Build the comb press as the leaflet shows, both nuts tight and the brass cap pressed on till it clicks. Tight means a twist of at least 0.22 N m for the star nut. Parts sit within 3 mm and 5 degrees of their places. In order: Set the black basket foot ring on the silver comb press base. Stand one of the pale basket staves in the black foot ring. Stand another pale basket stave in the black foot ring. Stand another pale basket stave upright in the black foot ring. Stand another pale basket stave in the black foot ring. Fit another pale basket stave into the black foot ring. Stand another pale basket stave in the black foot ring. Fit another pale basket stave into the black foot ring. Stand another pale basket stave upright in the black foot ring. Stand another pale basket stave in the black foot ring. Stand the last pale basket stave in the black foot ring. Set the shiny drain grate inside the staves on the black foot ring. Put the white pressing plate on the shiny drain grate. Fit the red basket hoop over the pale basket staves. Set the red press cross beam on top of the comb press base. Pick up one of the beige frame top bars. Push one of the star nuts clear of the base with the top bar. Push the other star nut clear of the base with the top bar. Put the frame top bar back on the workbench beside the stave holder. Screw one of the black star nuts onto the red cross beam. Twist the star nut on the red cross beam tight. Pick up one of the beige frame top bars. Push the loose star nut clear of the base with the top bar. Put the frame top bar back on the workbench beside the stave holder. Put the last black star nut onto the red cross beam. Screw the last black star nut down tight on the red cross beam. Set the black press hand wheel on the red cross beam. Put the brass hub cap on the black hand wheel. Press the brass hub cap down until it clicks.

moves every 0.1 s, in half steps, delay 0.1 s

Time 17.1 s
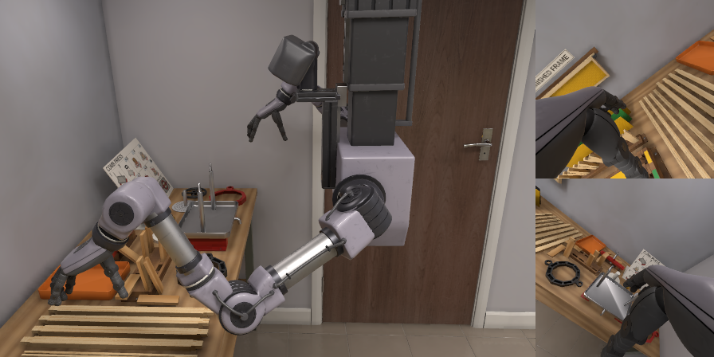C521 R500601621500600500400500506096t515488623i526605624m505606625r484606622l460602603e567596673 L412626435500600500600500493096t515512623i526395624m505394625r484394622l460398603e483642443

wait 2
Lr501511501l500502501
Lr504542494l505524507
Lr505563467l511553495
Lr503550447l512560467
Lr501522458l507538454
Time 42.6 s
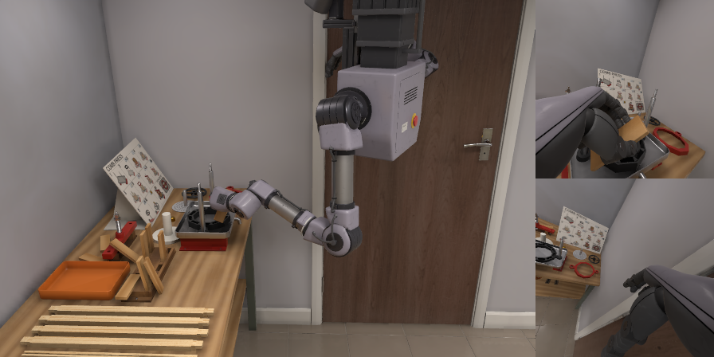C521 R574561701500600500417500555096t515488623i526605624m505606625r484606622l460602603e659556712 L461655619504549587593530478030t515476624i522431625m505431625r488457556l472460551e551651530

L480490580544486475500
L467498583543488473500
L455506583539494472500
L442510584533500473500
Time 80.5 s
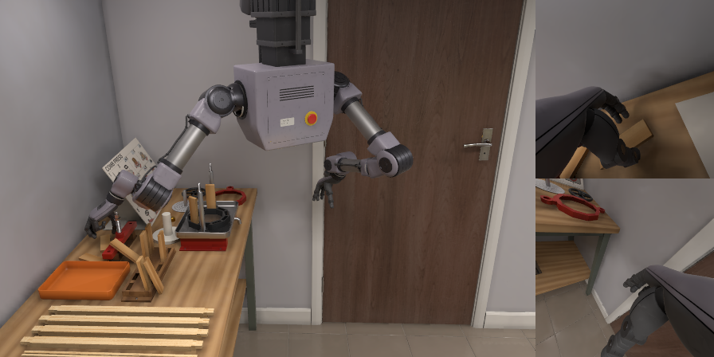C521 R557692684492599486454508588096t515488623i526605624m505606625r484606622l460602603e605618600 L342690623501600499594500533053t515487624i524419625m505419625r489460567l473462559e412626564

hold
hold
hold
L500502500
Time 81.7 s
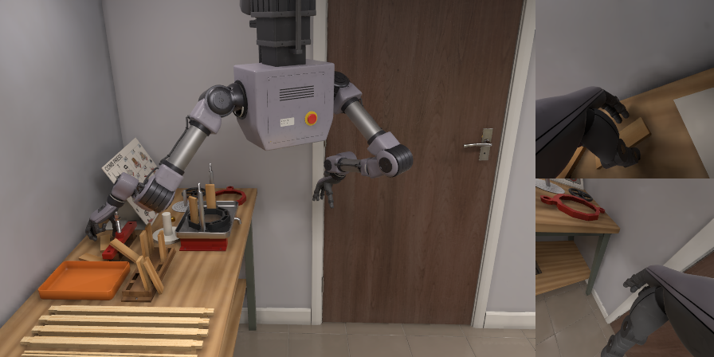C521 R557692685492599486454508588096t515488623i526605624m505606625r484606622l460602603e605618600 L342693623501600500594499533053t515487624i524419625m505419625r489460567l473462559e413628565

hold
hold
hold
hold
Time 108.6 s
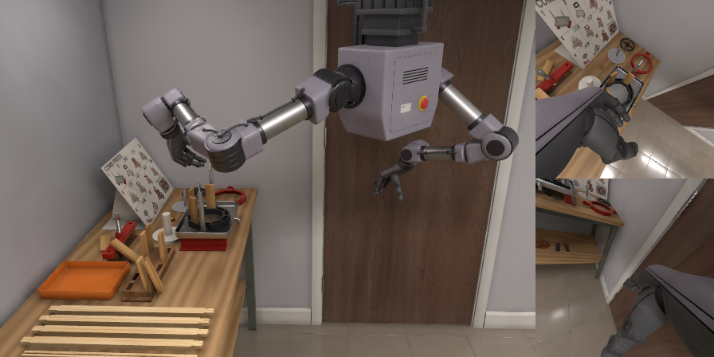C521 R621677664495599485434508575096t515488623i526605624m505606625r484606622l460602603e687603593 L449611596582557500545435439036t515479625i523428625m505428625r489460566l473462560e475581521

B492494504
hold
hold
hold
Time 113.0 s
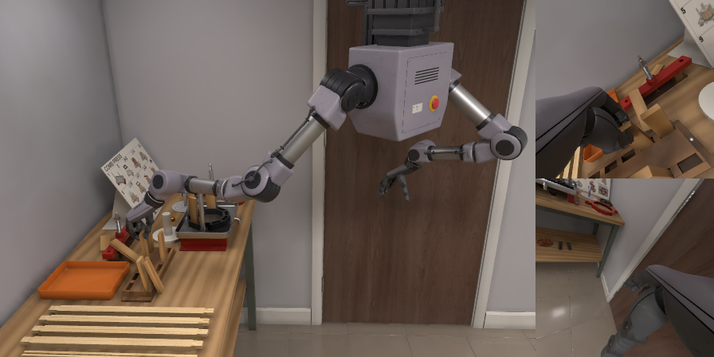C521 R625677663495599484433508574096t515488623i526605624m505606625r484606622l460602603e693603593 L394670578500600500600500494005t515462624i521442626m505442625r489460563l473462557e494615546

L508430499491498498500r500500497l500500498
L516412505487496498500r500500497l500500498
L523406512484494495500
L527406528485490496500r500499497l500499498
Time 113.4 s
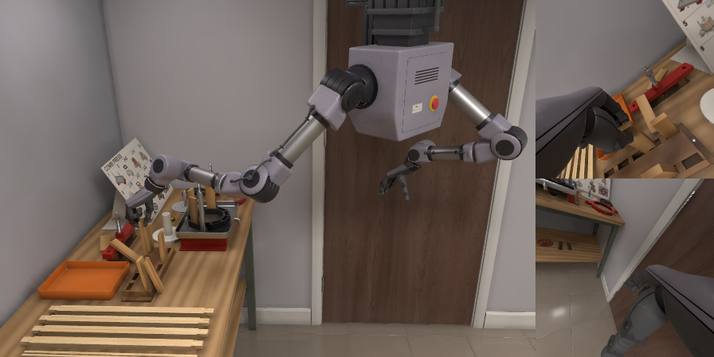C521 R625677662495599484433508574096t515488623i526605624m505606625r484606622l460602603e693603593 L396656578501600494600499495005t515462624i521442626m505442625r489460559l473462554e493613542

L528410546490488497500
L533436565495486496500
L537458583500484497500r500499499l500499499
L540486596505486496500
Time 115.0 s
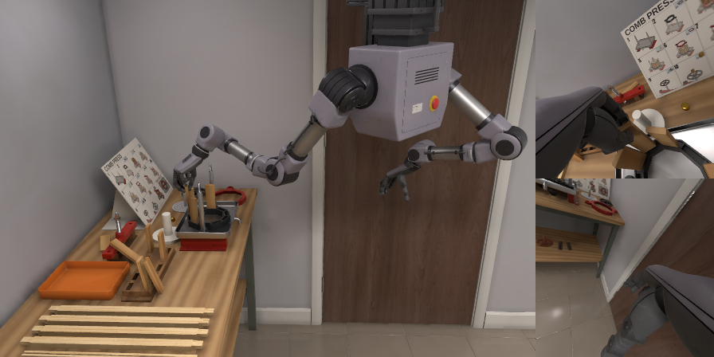C521 R625677663495599484433508574096t515488623i526605624m505606625r484606622l460602603e693603593 L423651632501600499597499525005t515462624i521442626m505442625r488458556l472461552e511620590

hold
L501502498502500501500
L503508500502498504500
L503512500502498507500
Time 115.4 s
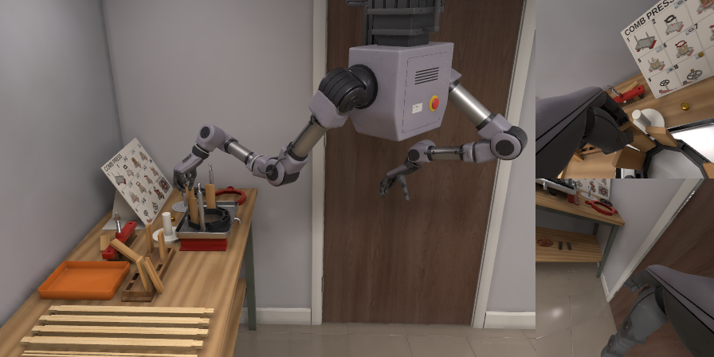C521 R625677663495599484433508574096t515488623i526605624m505606625r484606622l460602603e693603593 L423651632501600500597499525005t515462624i521442625m505442625r488457556l472460551e511621590

L504512501504498508500
L503510500504498508500
L502512501
L500512500
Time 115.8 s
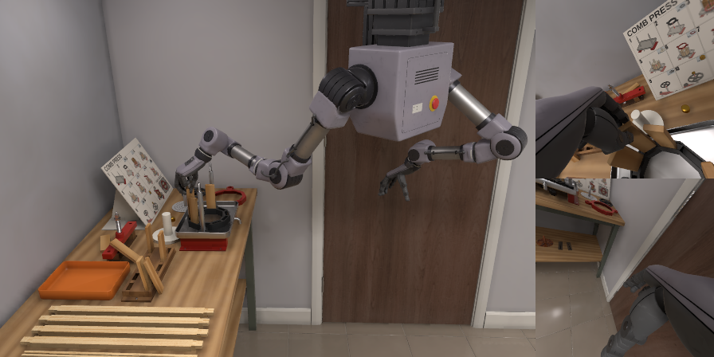C521 R625677663495599484433508574096t515488623i526605624m505606625r484606622l460602603e693603593 L424653632496600502596504527005t515462624i521442625m505442625r488457556l472460551e514623588

L500512500
L500512500
L500512500
L500510500
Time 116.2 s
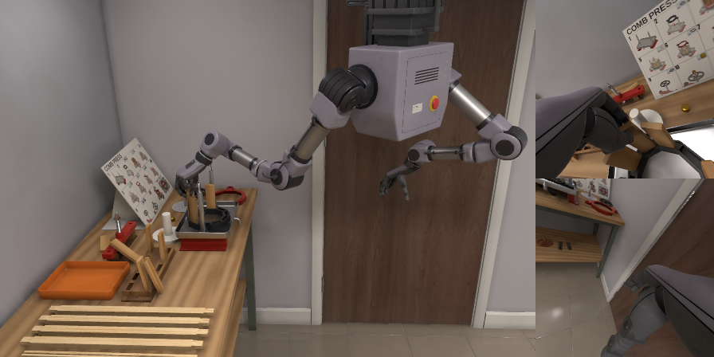C521 R625677663495599484433508574096t515488623i526605624m505606625r484606622l460602603e693603593 L424656632495600502596504527005t515462624i521442625m505442625r488457556l472460551e514623588

L500512500
L500512500
L500512500t506471486
L500510500
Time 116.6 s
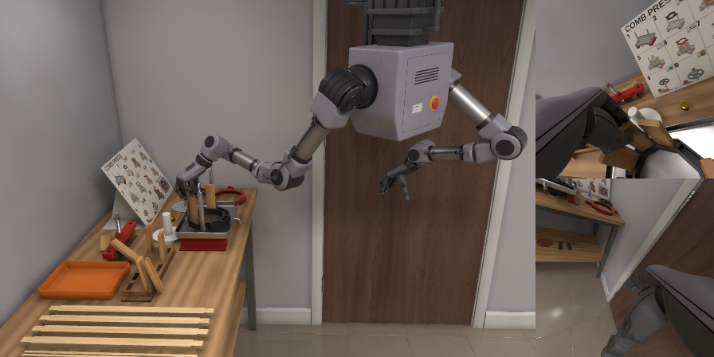C521 R625677663495599484433508574096t515488623i526605624m505606625r484606622l460602603e693603593 L424658632495600502596504527005t515462624i521442625m505442625r488457556l472460551e514623588

L500512500
L500512500
L501500498
hold
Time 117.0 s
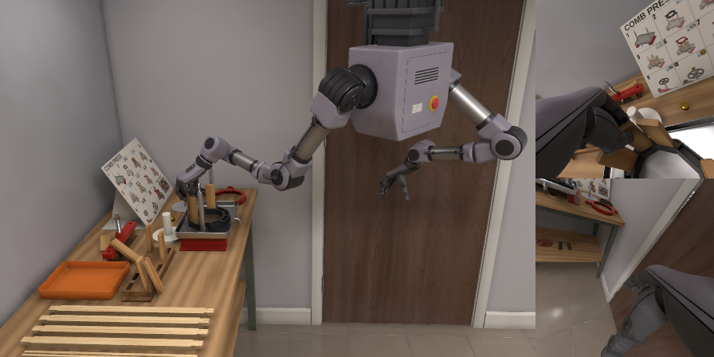C521 R625677663495599484433508574096t515488623i526605624m505606625r484606622l460602603e693603593 L424659632495600502596505527005t515462624i521442625m505442624r488457556l472460551e515623588

hold
L500500500
hold
hold
Lt503479492i499513495m500509496
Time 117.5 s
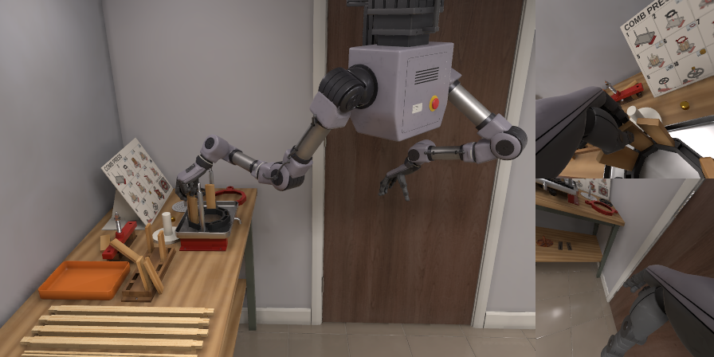C521 R625677663495599484433508574096t515488623i526605624m505606625r484606622l460602603e693603593 L424659632495600502596504527005t515462624i521442625m505442624r488457556l472460551e515624588

L500498500t501494498i500504499m500503499
Lt500501500i500499500m500499500
hold
Li500499500m500499500
L499498502t500500499i500499500m500499500
L500490500t500503500i500497500m500497500
L498480499t500508500i501493500m500493500r500501503l500501503
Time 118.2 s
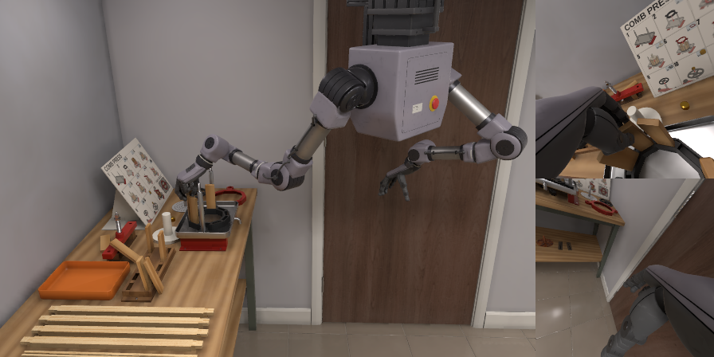C521 R625677663495599484433508574096t515488623i526605624m505606625r484606622l460602603e693603593 L424659632495600502596504527010t515464624i522440626m505440625r488457556l472460551e515623588

L494464488498502499500t500511500i501491499m500490500r500502506l500501504
L485452476500506497500t500512500i501490499m500488500r500503507l500501504
L468460456499512494500i501493500m500493500r500502506l500501504
L453476437498518493500l500501504
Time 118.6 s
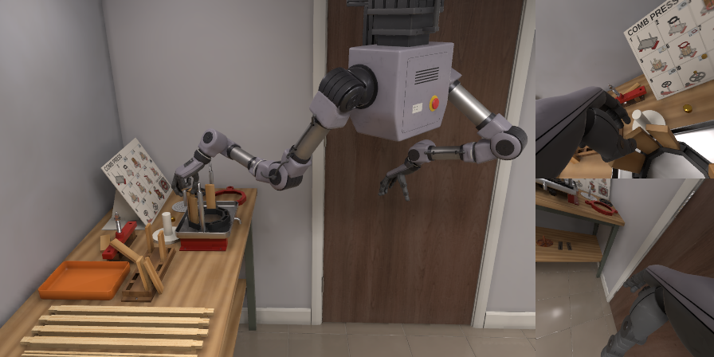C521 R625677663495599484433508574096t515488623i526605624m505606625r484606622l460602603e693603593 L423652630496600502597503525030t515475624i522431625m505429625r489459561l473461554e512623586

L441498423498522493500m500501500r500500502l500501504
L434518418499522494500r500500502
L434530415500522497500
L435536413498520499500
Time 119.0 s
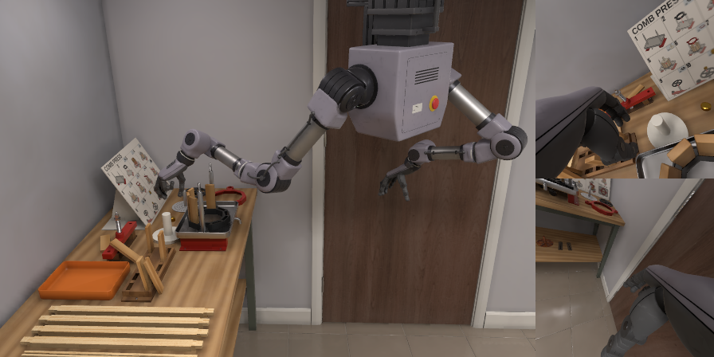C521 R625677663495599484433508574096t515488623i526605624m505606625r484606622l460602603e693603593 L411651615501600501599499511037t515479624i523427625m505427625r489460565l473462559e502620573

L441536415499518502500
L447536420498516503500
L459528434498512503500
L475518456499508502500
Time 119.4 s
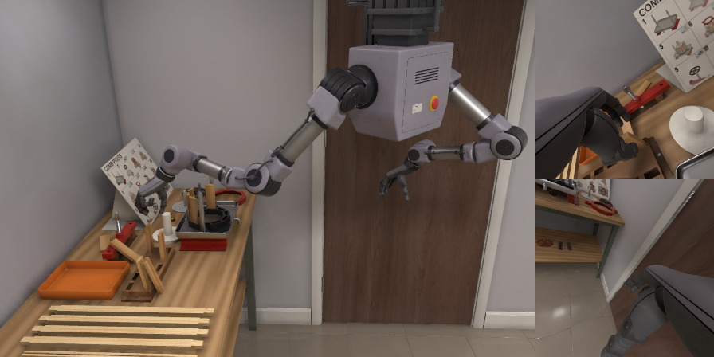C521 R625677662495599484433508574096t515488623i526605624m505606625r484606622l460602603e693603593 L398658597501600499600499497037t515479624i523427625m505427625r489460566l473462559e495616559

L488510479
hold
hold
hold
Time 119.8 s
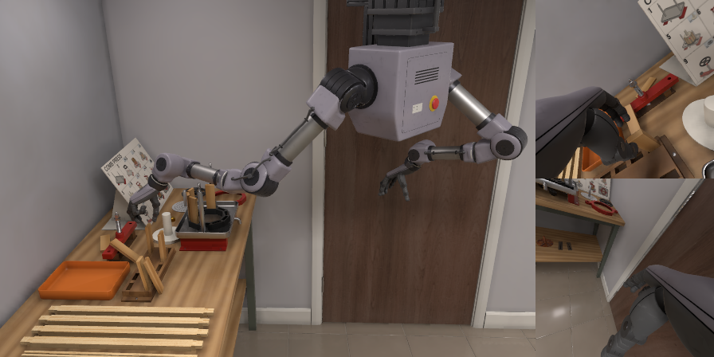C521 R625677662495599484433508574096t515488623i526605624m505606625r484606622l460602603e693603593 L395661591501600499600499493037t515479624i523427625m505427625r489460566l473462559e493615556

hold
hold
hold
L502500501
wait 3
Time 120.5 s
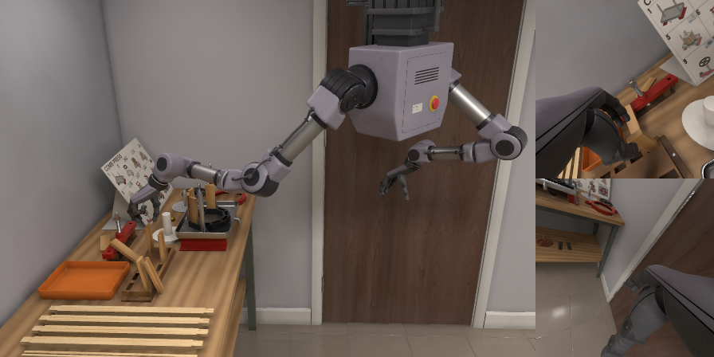C521 R625677663495599484433508574096t515488623i526605624m505606625r484606622l460602603e693603593 L395661591500600499600499493037t515479624i523427625m505427625r489460566l473462559e493615556

hold
L500510500t500497500i500504500m500503500
L499520502t500495500i499505500m500504500
L499532502i499505500m500504500
L498538499502500501500t500496500i499506500m500504500
L501534498t500496500i499506500m500504500
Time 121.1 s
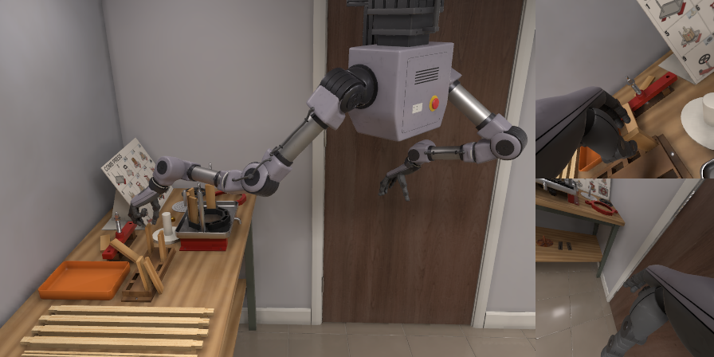C521 R625677663495599484433508574096t515488623i526605624m505606625r484606622l460602603e693603593 L395664591501600499600499493030t515476624i522431626m505431625r489460566l473462559e494615557

L501526498i499506500m500504500
L499514502t500496500i499506500m500504500
Lt500496500i499506500m500504500
L500500500t500496500i499506499m500504500
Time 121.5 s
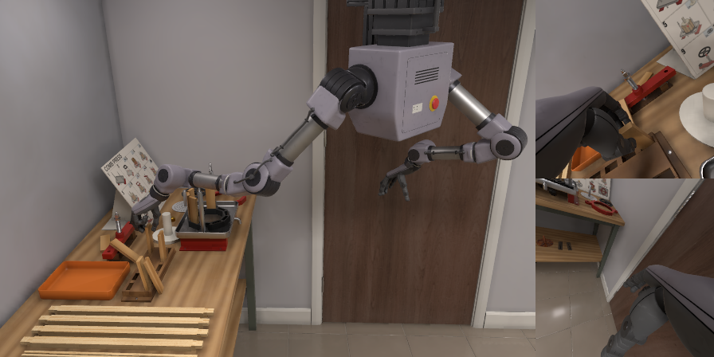C521 R625677663495599484433508574096t515488623i526605624m505606625r484606622l460602603e693603593 L395671591500600499600500493019t515471624i522439626m505436625r489460566l473462559e495616559

Lt500496500i499506499m500504500
Lt500496500i499506500m500504500
Lt500501500i500499500m500504500
Lt500501500m500505501
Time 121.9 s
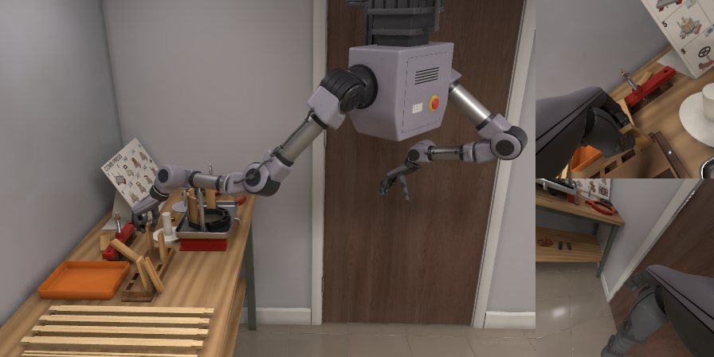C521 R625677663495599484433508574096t515488623i526605624m505606625r484606622l460602603e693603593 L395671591500600499600500493011t515468624i521444625m505440625r489460566l473462559e495616559

Li500499499m500505500
Lm500505500
L500498500t500492498i500503499m500503498r500500499
L500490500t502480494i499509497m500507496r500500497l500500498
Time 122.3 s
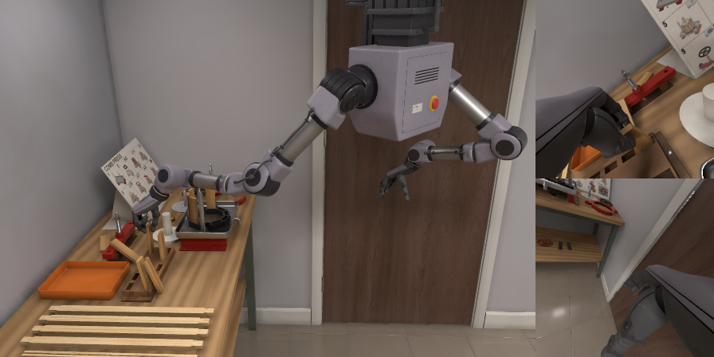C521 R625677663495599484433508574096t515488623i526605624m505606625r484606622l460602603e693603593 L395671591500600499600500493010t515469625i521443625m505445626r489460566l473462559e495616559

L500478503500502500500t503470488i499513495m500512493
L504464515500508500500t504470487i499514494m500514492r500500497l500500497
L510454533500516500500t503470487i499516494m500515492r500500497
L522448557498526499500i499516493r500500497l500500498
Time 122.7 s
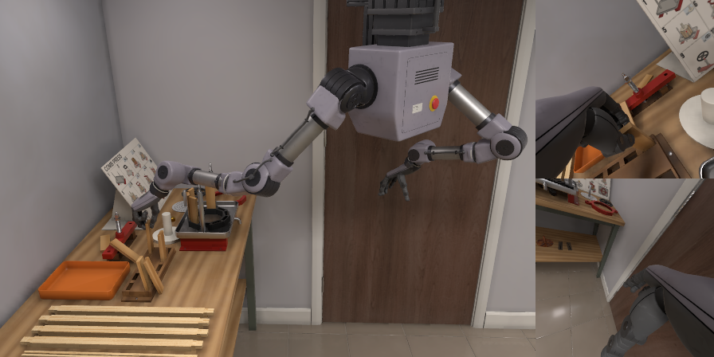C521 R625677662495599484433508574096t515488623i526605624m505606625r484606622l460602603e693603593 L395666592500600499600500491005t515465624i521445625m505446625r489460563l473462557e494616557

L532450574497532498500r500500497l500500498
L536448585494534495500r500499497l500500498
L539442587492536494500
L538442586494534495500t504470487r500499498l500499498
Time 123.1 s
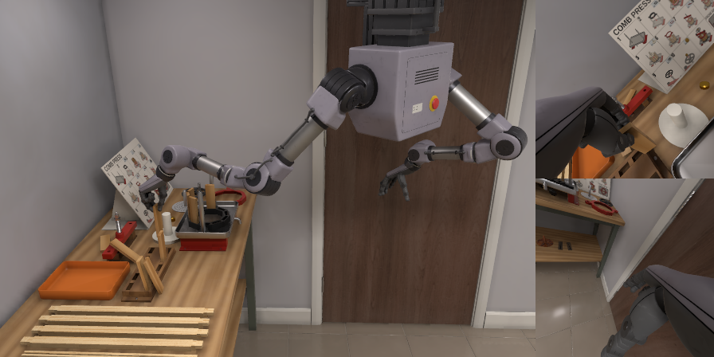C521 R625677662495599484433508574096t515488623i526605624m505606625r484606622l460602603e693603593 L400657604501600497596499473005t515466624i521445625m505446625r489460560l473462555e495616562

L537446591497534498500
L534460594503534502500r500499498l500499498
L534472598510534507500
L535488599513532510500
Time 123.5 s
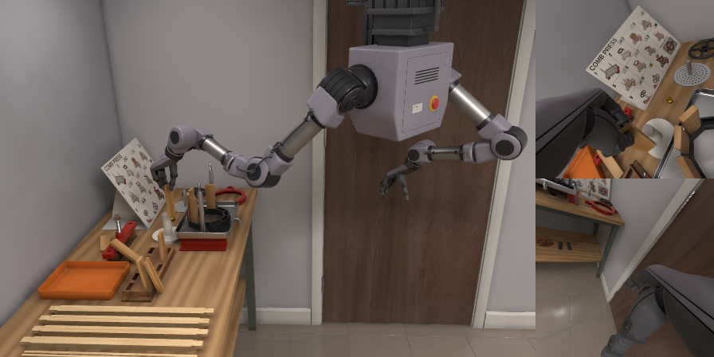C521 R625677663495599485433508574096t515488623i526605624m505606625r484606622l460602603e693603593 L408645623501600493587496450005t515466624i521445625m505446625r488459557l473461553e496615573

L536500598513530510500r500499499l500499499
L548514592512532507500
L560522573507532500500
L566530545498530496500
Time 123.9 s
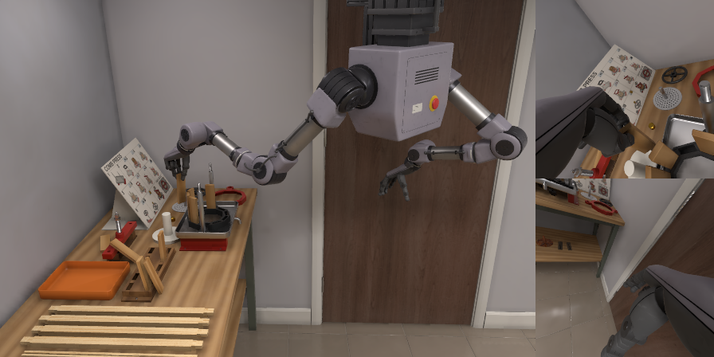C521 R625677663495599485433508574096t515488623i526605624m505606625r484606622l460602603e693603593 L417644646494600503570507429005t515466624i521445625m505446625r488458556l472460551e501617583

L562530521492528491500
L543524503492518491500
L524516495493510492500
L511510496
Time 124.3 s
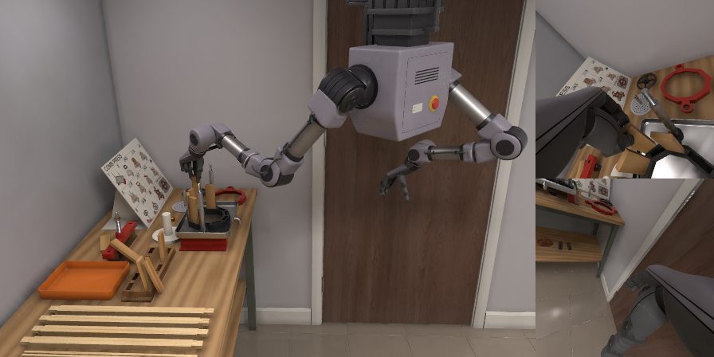C521 R625677663495599484433508574096t515488623i526605624m505606625r484606622l460602603e693603593 L430650652498600500556501417005t515466624i521445625m505446625r488457555l472460551e506620585

hold
hold
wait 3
L498500499
hold
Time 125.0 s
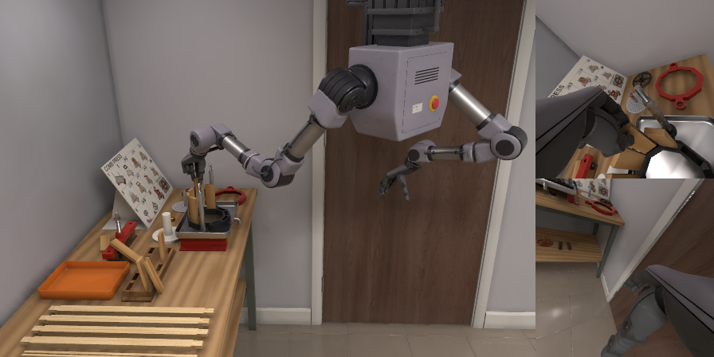C521 R625677663495599484433508574096t515488623i526605624m505606625r484606622l460602603e693603593 L431651652500600499554499416005t515466624i521445625m505446625r488457555l472460551e506620585

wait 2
L497502500500502500500
L497506500502504501500
L500510500503506500500
L501512498504506498500
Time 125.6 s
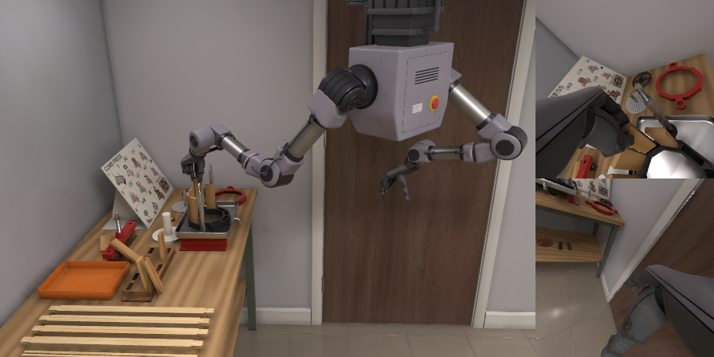C521 R625677663495599484433508574096t515488623i526605624m505606625r484606622l460602603e693603593 L431651652500600499553500415005t515466624i521445625m505446625r488457555l472460551e506620584

L500512500503506500500
L500512500
L502512501
L500512500
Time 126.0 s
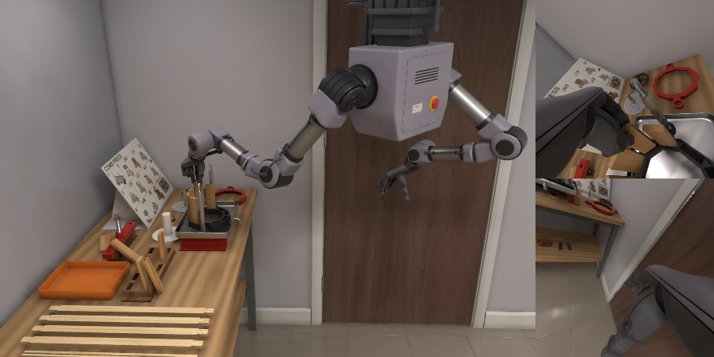C521 R625677663495599484433508574096t515488623i526605624m505606625r484606622l460602603e693603593 L431654652500600501550501413005t515466624i521445625m505446625r488457555l472460551e506620583

L500510500
L500512500
L500512500
L500512500
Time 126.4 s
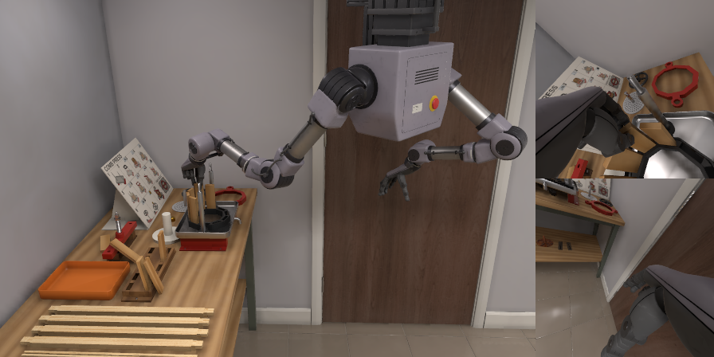C521 R625677663495599484433508574096t515488623i526605624m505606625r484606622l460602603e693603593 L431657652500600501550501413005t515466624i521445625m505446625r488457555l472460551e506620583

L500510500
L500512500
L500512500
L500512500
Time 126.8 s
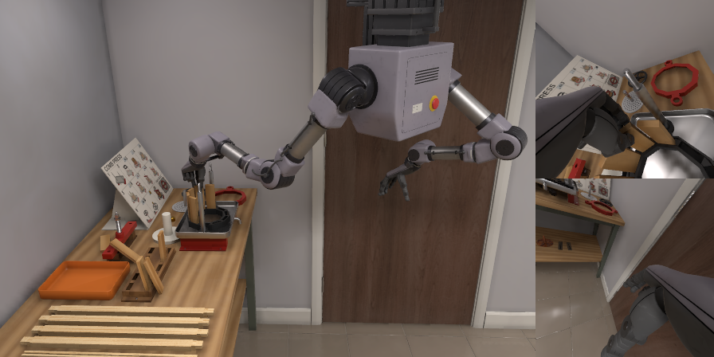C521 R625677663495599484433508574096t515488623i526605624m505606625r484606622l460602603e693603593 L431659652500600501550501413005t515466624i521445625m505446625r488457555l472460551e506621583

L500500500
hold
hold
hold
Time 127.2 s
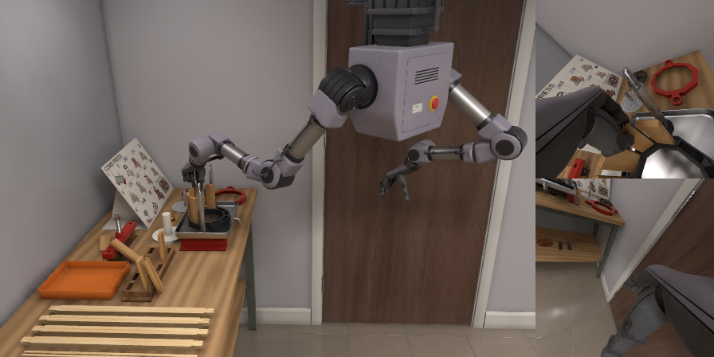C521 R625677663495599484433508574096t515488623i526605624m505606625r484606622l460602603e693603593 L431659652500600501550501413005t515466624i521445625m505446625r488457555l472460551e506621583

Lt505471487i499516492m500514492
hold
Lt504477491i499513495m500511494
Lt501492498i500504499m500504498
